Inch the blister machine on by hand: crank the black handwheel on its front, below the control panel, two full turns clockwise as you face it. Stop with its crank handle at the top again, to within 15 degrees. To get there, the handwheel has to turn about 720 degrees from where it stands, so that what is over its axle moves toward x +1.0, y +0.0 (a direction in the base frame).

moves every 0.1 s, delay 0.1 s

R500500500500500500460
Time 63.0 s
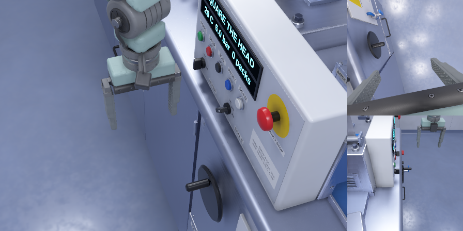C549 R484676398500600500405500468110e455562424

R500501498500500500460
R502502495500500500460
R502506489501499501500
R502510485502498501460e508516492
R500514483502496500500e505520489
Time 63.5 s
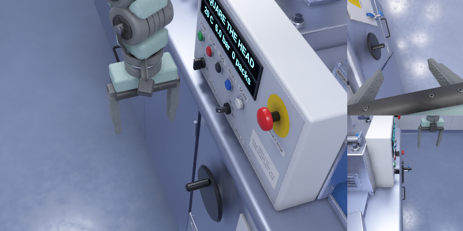C549 R485678395499600501406499467093e457563422

R500519483503494499500e502522483
R499522478504493498500
R499526478505490496500
R501528479505487494500
R505527478504486491500
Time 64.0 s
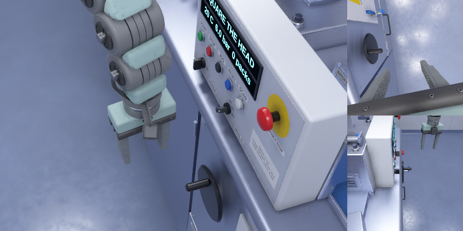C549 R485689385501600509411505454067e458577413

R505526481503485489500
R506523482502485487500
R508518485501486487500
R506516488500486487500
R507513490498487487500e477528494
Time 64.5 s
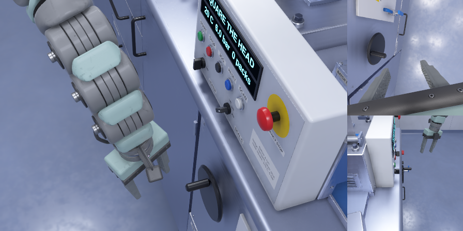C549 R488701377515598516427521435067e447598402

R505511491497487487500e477527497
R504510494497488487500
R502507495496489488500
R501505499495489488500
R500504503495489488500
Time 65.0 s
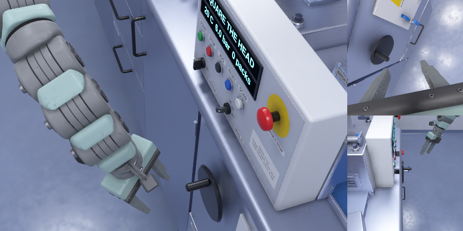C549 R490706374532593518450532419067e435613400

R497503505494490489500
R497500506494491489500
R495500510494492489500
R493498510494493489500
R491497514493493490500
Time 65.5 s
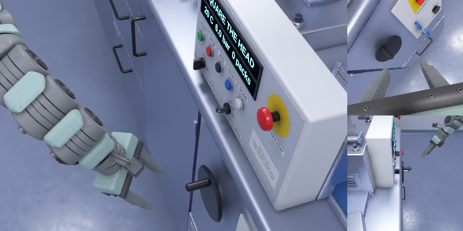C549 R488707378548586515474530408067e417630405

R490494515493493490500
R489493517493493490500
R487491518493494490500
R486489521492494490500
R485487523491494489500
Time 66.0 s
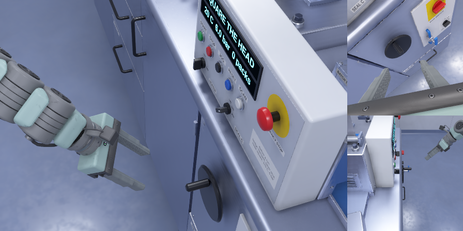C549 R483703387561578511491520403067e398642415

R484485525491494489500
R483481526490494488500
R485481524490495489500e462508526
R487485520492496492500
R493491511495497495500
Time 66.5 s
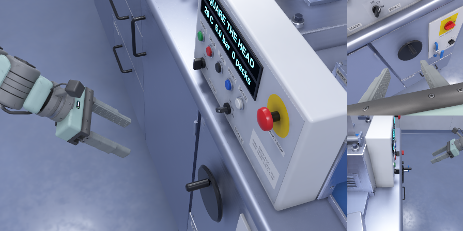C549 R475694400573568506503505400067e377649430

R498495503
hold
hold
hold
hold
hold
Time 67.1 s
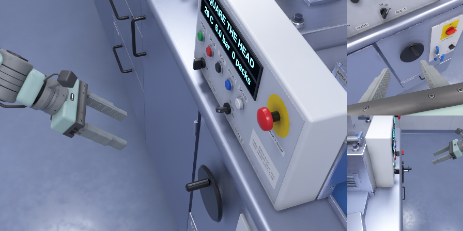C549 R473692403576565505506500400067e373649433

R499501499
hold
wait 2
B501499501
B508496507
B519489516
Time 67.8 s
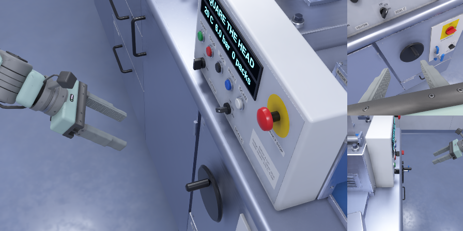C549 R473692403576565505506500400067e373649432

R501499498 B531482527
B541477535
B548473541
B552471544
B551472544
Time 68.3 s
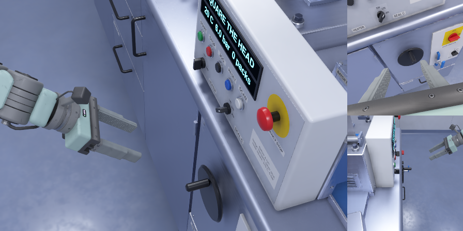C549 R481692394575565514518500402067e377649414

B546475540
B539478533
B529484525
B516491515
hold
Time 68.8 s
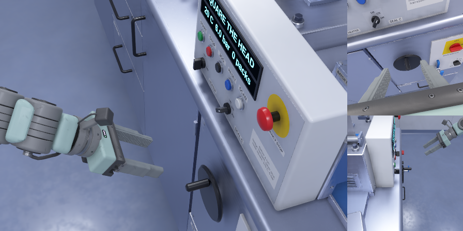C549 R490692386573565524531500405067e385649391

hold
hold
hold
hold
hold
R500503500
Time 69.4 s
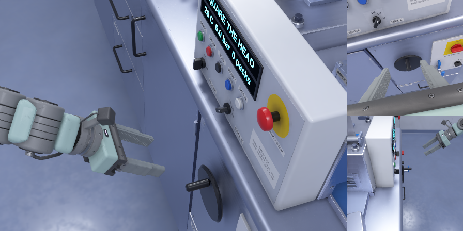C549 R490692387573565524531500405067e386649391

R500508500e500508500
R500514500e500516500
R500520500e500521500
R500525500e500523501
R500527500e500523501
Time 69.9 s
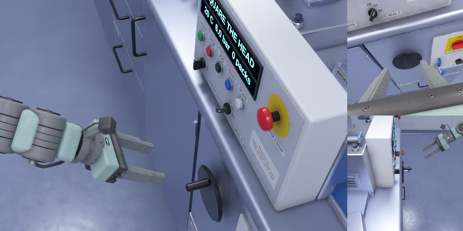C549 R490699387573565524531500405067e386655391

R500523501e500522500
R500522500e500522500
R500522500e500522500
R500521500e500521500
R500520500e500520500
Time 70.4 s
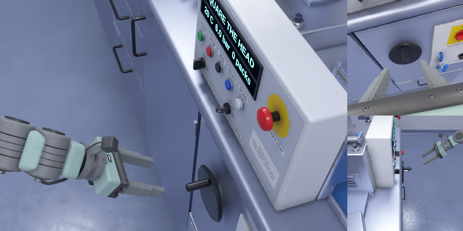C549 R490711387573565524531500405067e386667391

R500519500e500520500
R500519500e500520500
R500520500e500520500
R500521500e500520500
R500520500e500520500
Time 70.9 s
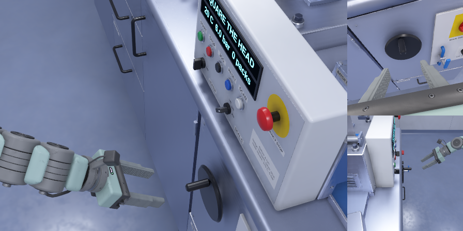C549 R490723387573565524531500405067e386678391

R500517500e500519499
R500512500e500517499
R500506500e500510499
hold
hold
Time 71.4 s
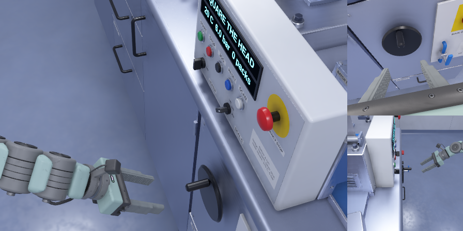C549 R490729387573565524531500405067e386687390

hold
hold
R505502502500500500470
R511504505
R519506508
R525507509
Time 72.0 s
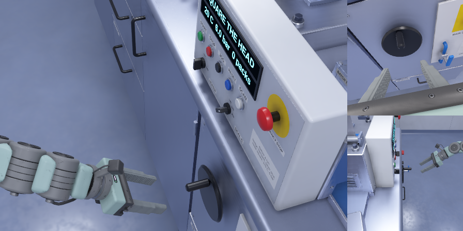C549 R492730388573565524531500405067e388687391

R532507511
R534507512
R533505512500500500500
R530502510
R522501506
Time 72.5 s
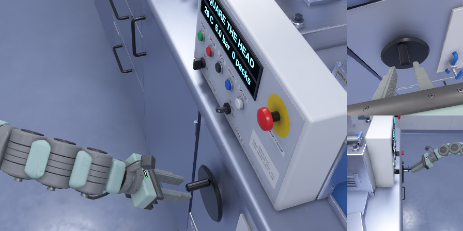C549 R508734394573564525532501405037e403688394

R514501505
R507501503
hold
hold
hold
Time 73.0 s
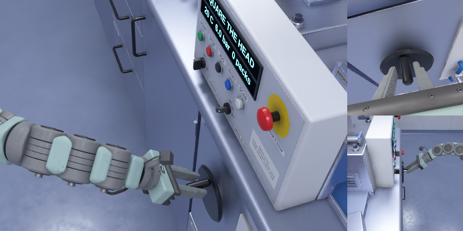C549 R516734396573564524532500405037e409687395

R500499500500500500463
hold
R500500500
hold
hold
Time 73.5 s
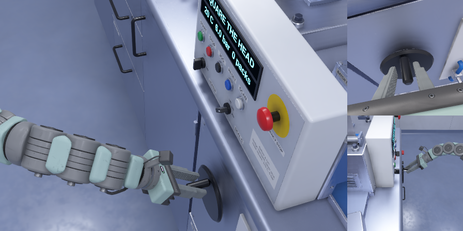C549 R516734396572564524532500405036e409687395

hold
hold
hold
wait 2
R501499498
R502499493
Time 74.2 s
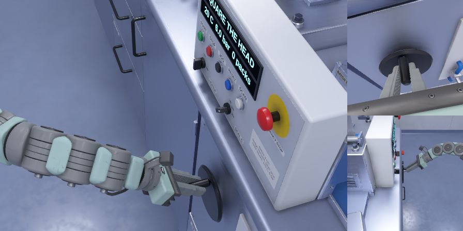C549 R516734395573564524531500405020e409687395

R505499486
R507501478
R510509471
R510517470
R508526474
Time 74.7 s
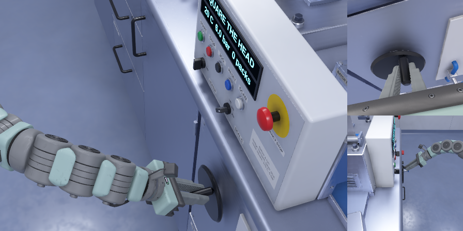C549 R518736389572564526531503405020e413685391

R505532481
R503536488
R500538495
R497537504
R495537510
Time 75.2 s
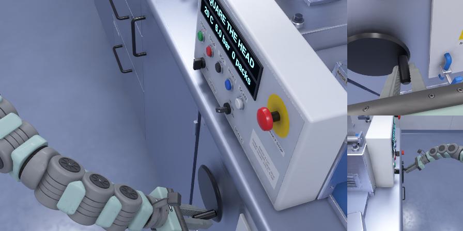C549 R520750383573563526532502405020e419687389

R493533518
R491531524
R489524529
R487520535499500501500
R486511538
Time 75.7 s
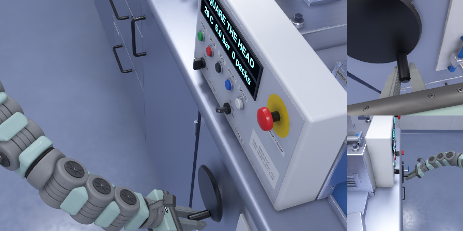C549 R518764390573564525531501405020e419692394

R486502539
R488491534
R490482530e476504516
R492473524
R494469518
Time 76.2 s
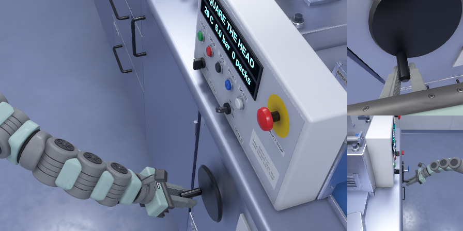C549 R513761405572565525532501405020e410696404

R497465510
R499464503
R502464495
R504464488
R507468481
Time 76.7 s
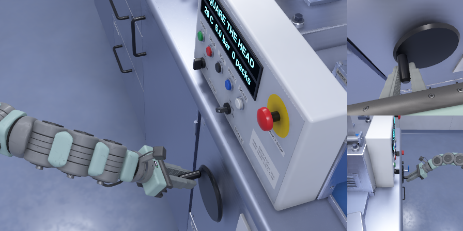C549 R512744407572565525532502405020e405693405

R509472476
R511477470
R512483465
R512492464
R513500462
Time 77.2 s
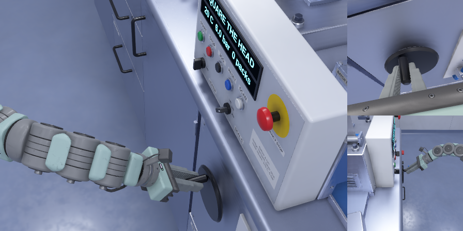C549 R515734397571565526532503405020e410688397

R512512465
R509522471
R507529478
R505533484
R502537491
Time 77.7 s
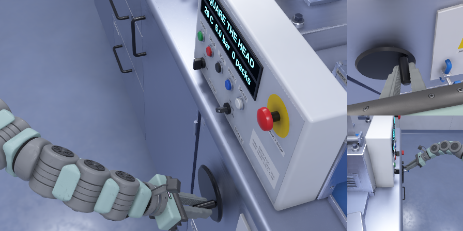C549 R520742384573564525531502405020e416686390

R499539498
R497537506
R495537513
R492533520
R490530526
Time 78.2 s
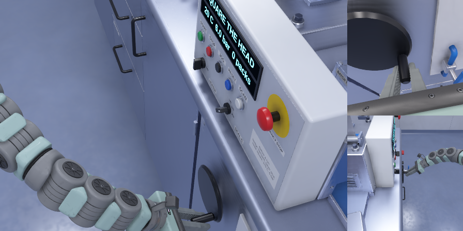C549 R519758385574563525531500405020e420689391

R489524531
R487517535
R487509538
R486500540
R488488534
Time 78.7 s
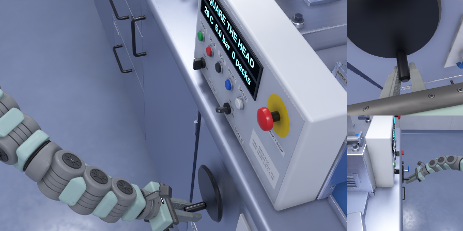C549 R516766396573564524531500405020e416695400

R491480528e478503517
R493473522
R495468516
R498465508
R500464501
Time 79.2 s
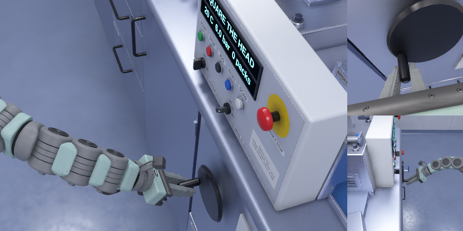C549 R512753408572565524532501405020e407695407

R503464492
R505465485
R508470479
R509475474
R510480471
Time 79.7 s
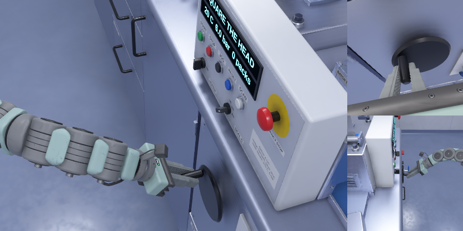C549 R513738404572565526531503405020e407691404

R510488472
R509494475
R507497479
R505499486
hold
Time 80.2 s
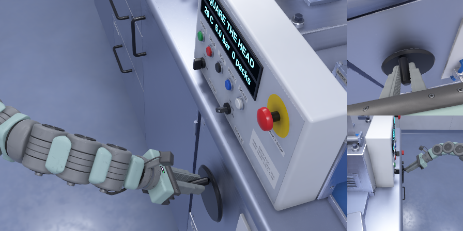C549 R515734397572565526532503405020e411687397

R504500489
hold
hold
hold
R503501492497500499533
hold
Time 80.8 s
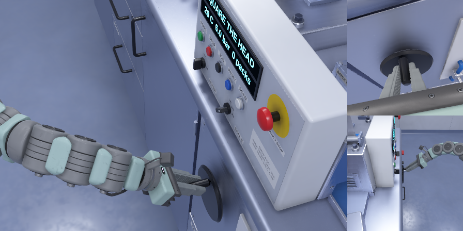C549 R516734396572564526532502405020e411687397

hold
R503501492498500499500
hold
hold
hold
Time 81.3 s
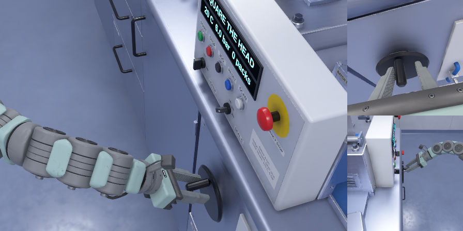C549 R517733393573564525532501405049e412687396

hold
R498500499
R492500499
R483499498
R470498495
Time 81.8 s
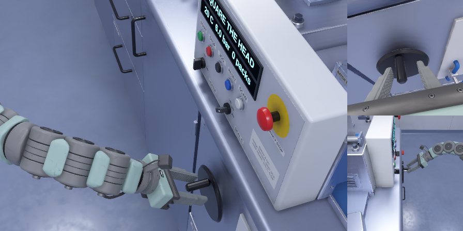C549 R514734393573564524532500405053e410688397

R461496492
R455497490
R458494489
R467495490
R477496494e480499494
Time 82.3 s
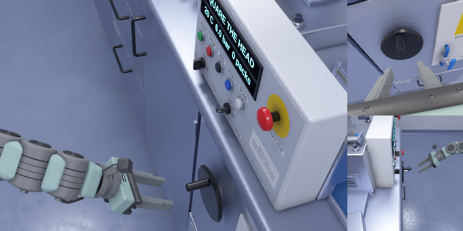C549 R494731388573565524531500405053e393689396

R490497496
R496500498
hold
hold
hold
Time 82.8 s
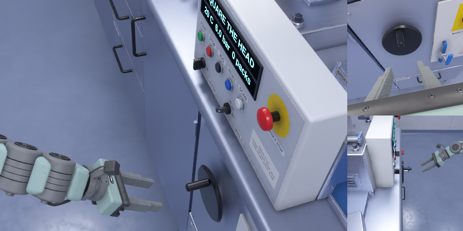C549 R490730387573564524532500405053e387689395

hold
hold
hold
hold
hold
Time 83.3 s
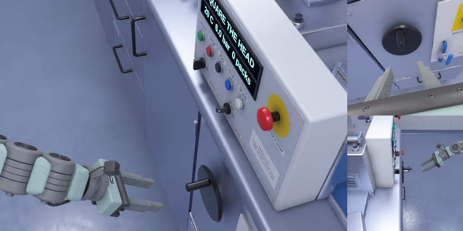C549 R490730387573564524532500405053e387689394

hold
hold
hold
hold
hold
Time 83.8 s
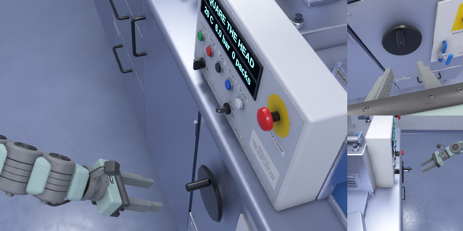C549 R490730387573564524532500405053e387689394

done
